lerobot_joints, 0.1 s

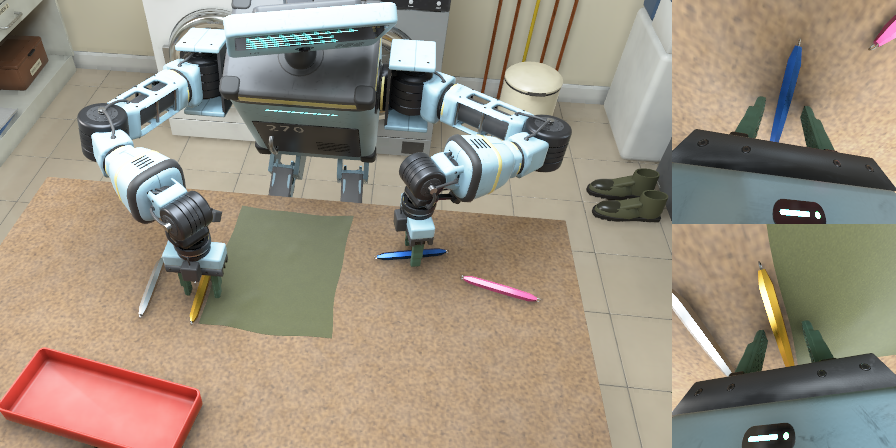R joints 133 25 -98 80 98 -88 53, 600 -136 18, 0 -1 -100, -2 100 -1, 50. L joints 126 62 -85 123 94 -95 -16, 442 282 21, 0 1 -100, 97 23 0, 50. Torso joints 278. Base. Camera 1357 225 995, -70 -8 -70, -12 99 1
{"right_j1.pos": 133.5, "right_j2.pos": 25.0, "right_j3.pos": -97.7, "right_j4.pos": 79.8, "right_j5.pos": 98.1, "right_j6.pos": -87.7, "right_j7.pos": 53.0, "right_grip.pos": 45, "left_j1.pos": 126.4, "left_j2.pos": 62.2, "left_j3.pos": -84.8, "left_j4.pos": 122.8, "left_j5.pos": 93.8, "left_j6.pos": -95.3, "left_j7.pos": -15.7, "left_grip.pos": 46, "t1.pos": 278.0, "forward.pos": 0.0, "left.pos": 0.0, "turn_left.pos": 0.0}

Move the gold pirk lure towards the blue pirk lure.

{"right_j1.pos": 133.0, "right_j2.pos": 25.1, "right_j3.pos": -97.7, "right_j4.pos": 79.8, "right_j5.pos": 97.8, "right_j6.pos": -87.4, "right_j7.pos": 52.8, "right_grip.pos": 45, "left_j1.pos": 125.9, "left_j2.pos": 62.3, "left_j3.pos": -85.0, "left_j4.pos": 122.8, "left_j5.pos": 93.3, "left_j6.pos": -94.9, "left_j7.pos": -15.8, "left_grip.pos": 46, "t1.pos": 278.0, "forward.pos": -0.1, "left.pos": 0.1, "turn_left.pos": 0.0}
